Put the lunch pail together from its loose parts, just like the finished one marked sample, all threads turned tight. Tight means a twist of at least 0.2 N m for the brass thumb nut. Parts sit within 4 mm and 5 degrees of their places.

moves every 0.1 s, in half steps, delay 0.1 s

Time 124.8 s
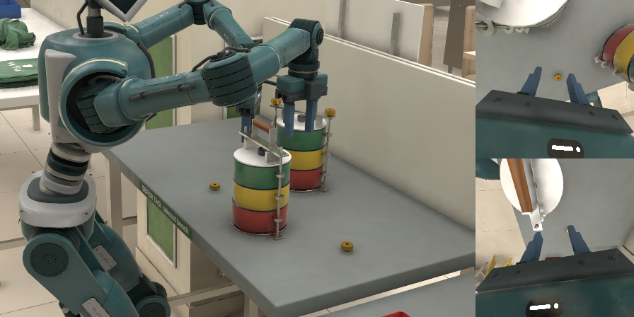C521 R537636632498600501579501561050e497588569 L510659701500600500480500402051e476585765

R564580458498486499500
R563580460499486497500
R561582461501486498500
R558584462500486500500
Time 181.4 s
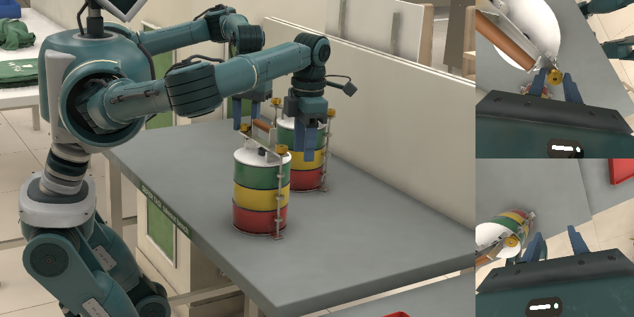C521 R536635603498600501525501403050e482586551 L507641664500600499407501537035e492593737

L500500500499390502500e494476499
L500500500499390502500
L500498500499390502500
L500500500500390500500
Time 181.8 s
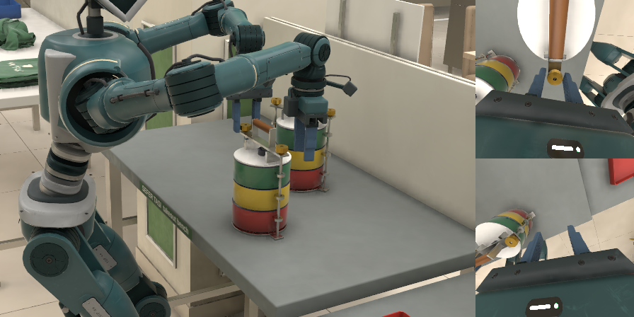C521 R536635603498600501525501403050e482586551 L507642664500600499409500459035e490588737

L500500500500390500500
L500500500499390502500
L500500500499390502500
L500500500501390503500e489472495
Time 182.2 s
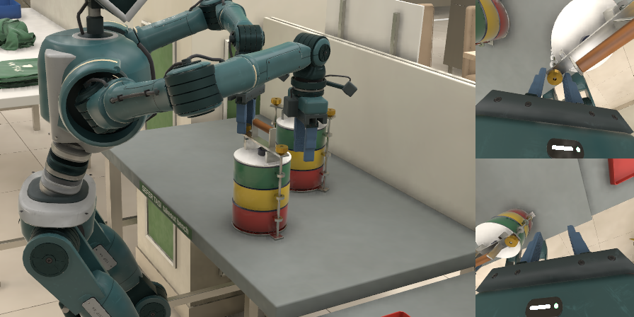C521 R535635603498600501525501403050e482586551 L507641664500600499466499406035e489584737

L500500500501390503500
L501500498500390500500
L500500500500390500500
L500500500499390502500
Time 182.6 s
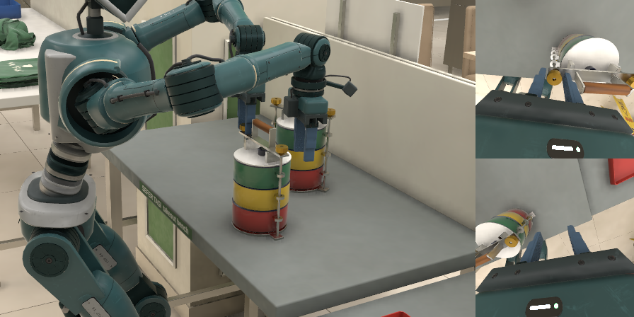C521 R536635603498600501525501403050e482586551 L507642663501600499544499410035e487578735

L500500500499392502500
L500500500501392503500
L500500500502398501500e482466486
L500498500500434500500
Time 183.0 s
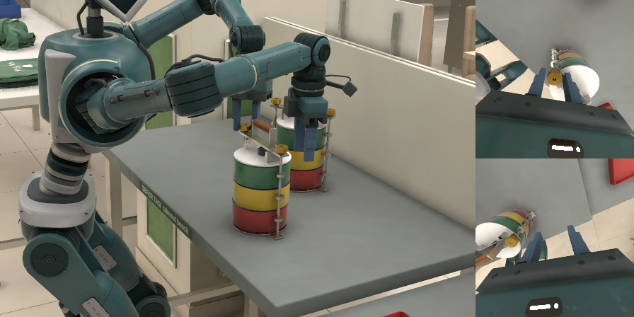C521 R536635603498600501525501403050e482586551 L507642664500600499595500469035e484573734

L500498500500474500500
L500500500
L500500500500502500466
L500500500500502500500
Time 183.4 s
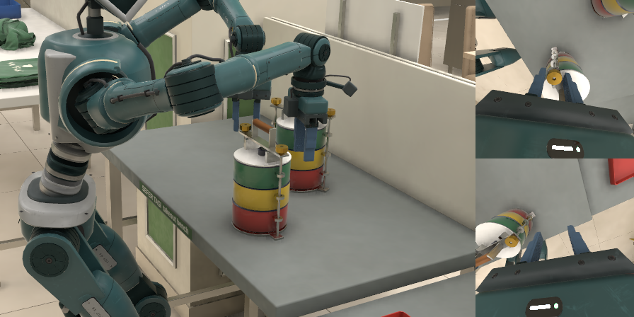C521 R536635603498600501525501403050e482586551 L507641663500600499599500489035e482570732

hold
hold
hold
hold
L500500500500544500500
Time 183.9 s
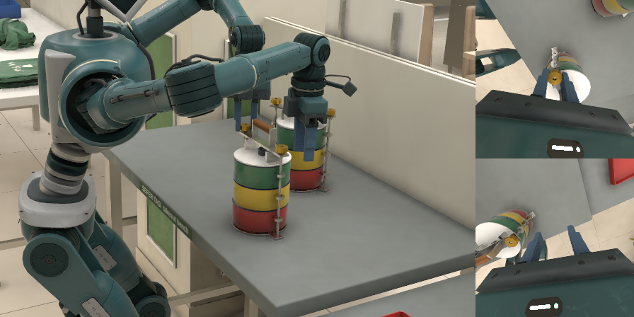C521 R535635603498600501525501403050e482586551 L507641663500600499599500488024e482570732

L500500500501590498500
L502500501501608498500
L502500501499610497500
L502500501499610497500
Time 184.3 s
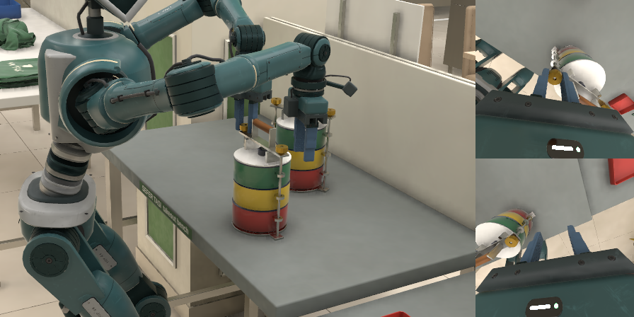C521 R536635603498600501525501403050e482586551 L507641663500600499575500433024e485574734

L502500501499610497500
L502500501499610497500
L502500501499610497500
L502502501499610497500
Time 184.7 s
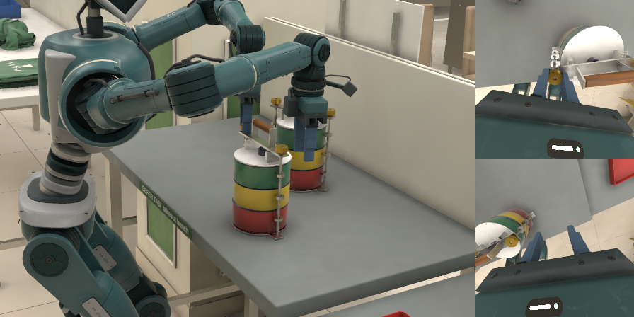C521 R535635603498600501525501403050e482586551 L507641664500600500503500400024e488580735

L501502498499610497500
L501502498499610497500
L501502498498610499500e505516504
L500502500498610499500
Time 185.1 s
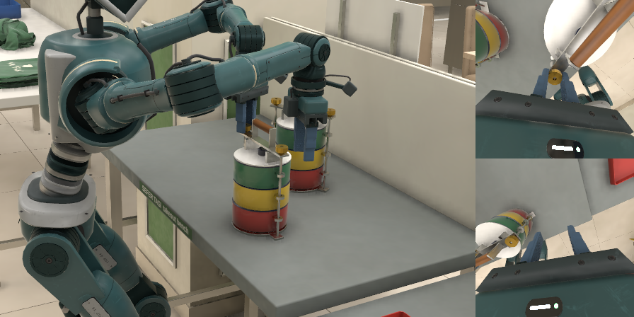C521 R535635603498600501525501403050e482586551 L507641664500600500431500428024e490586736

L500502500498610499500
L500502500498610499500
L501502498498610499500
L501502498498610499500
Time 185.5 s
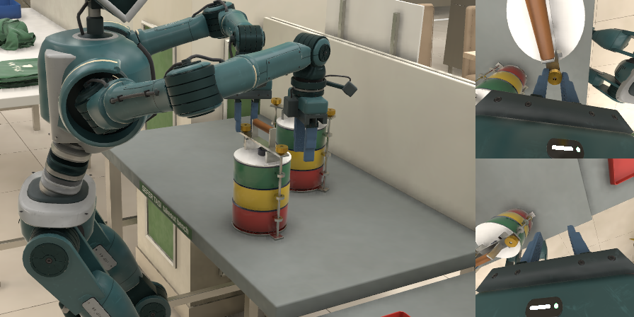C521 R536635603498600501525501403050e482586551 L507641664500600500400500500024e491589736

L501502498498610499500
L500502500498610499500
L500502500496610498500
L500502500496610498500
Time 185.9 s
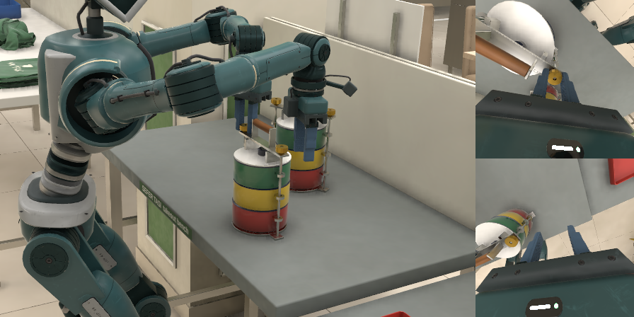C521 R536635603498600501525501403050e482586551 L507642664500600500430500572024e492594736

L500502500498610499500
L500502500499610497500
L500502500499610497500
L500502500498610499500
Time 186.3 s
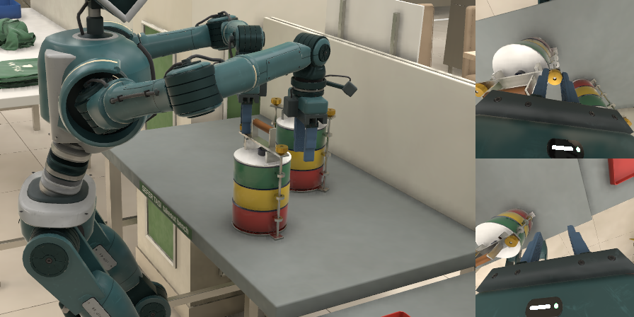C521 R536635603498600501525501403050e482586551 L507642664500600500503500600024e493598736

L500502500498612499500e501508503
L500502500498612499500
L500502500498602499500
L500502500498564499500
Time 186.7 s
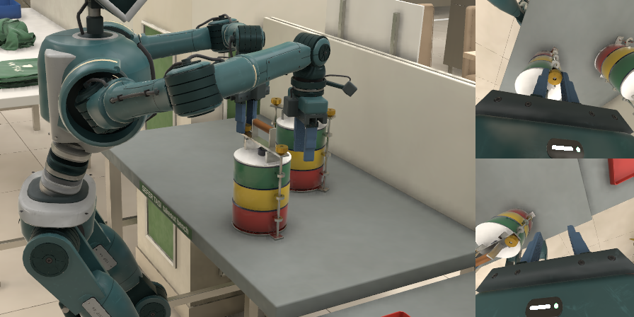C521 R535635603498600501525501403050e482586551 L507642663500600500574500567024e493600736

L500502500498526499500
hold
hold
L500502500498498499510
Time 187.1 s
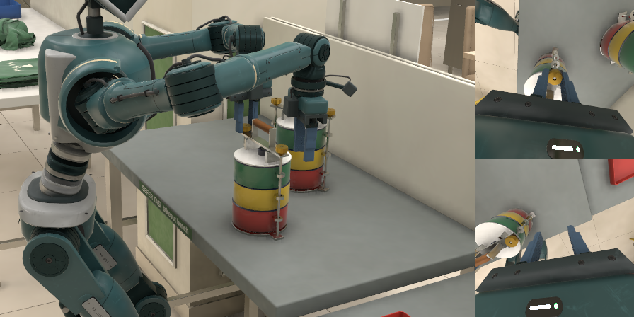C521 R535635603498600501525501403050e482586551 L507642663500600500586500551024e493601736

hold
hold
L500500500500500500500
L500498500500492500500
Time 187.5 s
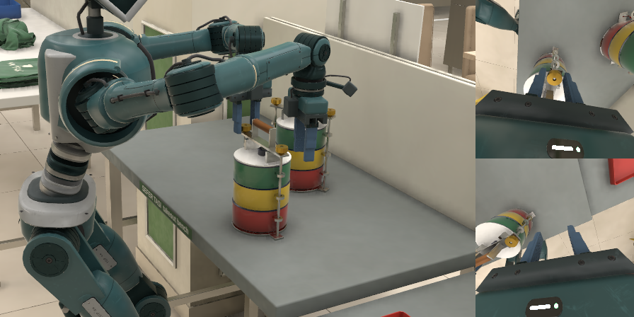C521 R536635603498600501525501403050e482586551 L507642664500600499586500551034e493601736

L500498500500456500500
L500500500500414500500
L500500500499394502500
L500500500499390502500
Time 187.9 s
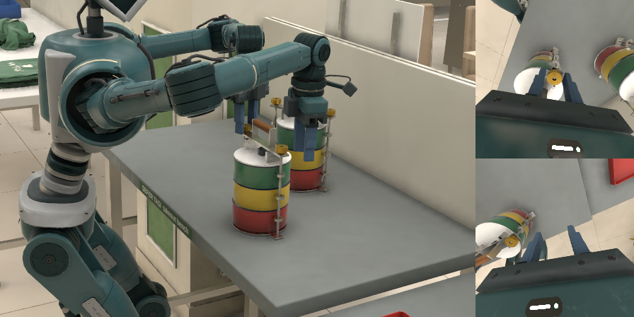C521 R536635603498600501525501403050e482586551 L507642664501600499558500581034e493600736

L500500500499390502500
L500500500501390503500
L500500500501390503500e496480500
L500500500500390500500
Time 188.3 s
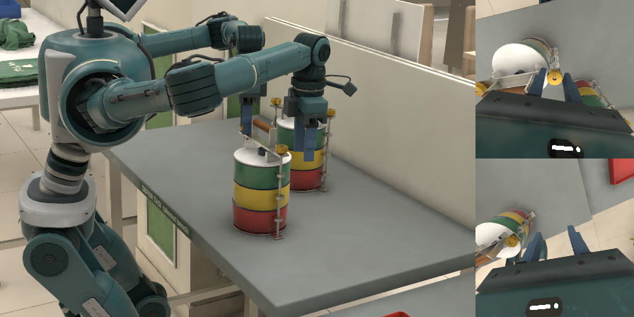C521 R536635603498600501525501403050e482586551 L507642664500600499482501598034e493598737

L500498500500390500500
L500500500499390502500
L500500500499390502500
L500500500500390500500
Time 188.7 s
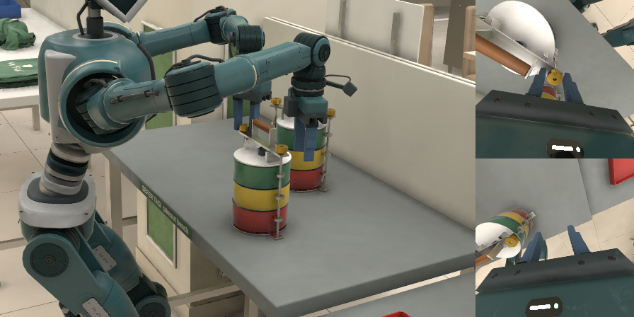C521 R536635603498600501525501403050e482587551 L507642663500600499417501555034e492594737

L500500500500390500500
L500498500499390502500
L500500500499390502500e494476499
L500500500499390502500
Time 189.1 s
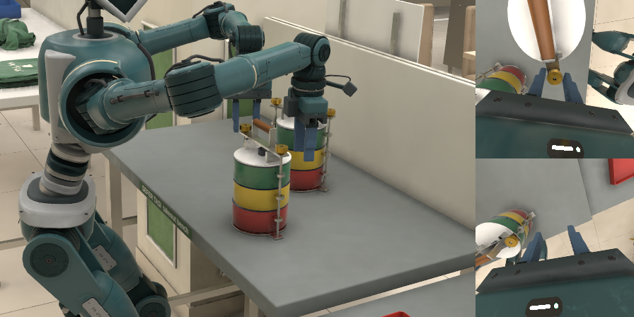C521 R536635603498600501525501403050e482587551 L507642664500600499402500478034e491590737

L500500500499390502500
L500500500500390500500
L500500500502390501500
L500498500501390503500
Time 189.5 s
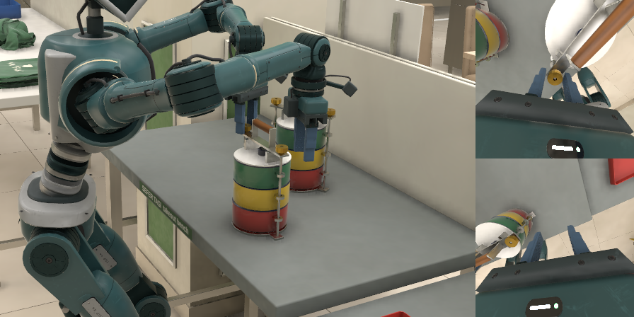C521 R536635603498600501525501403050e482586551 L507642664501600499448500415034e490586737

L500500500499390502500e489472495
L500500500500390500500
L500500500500390500500
L500498500499390502500
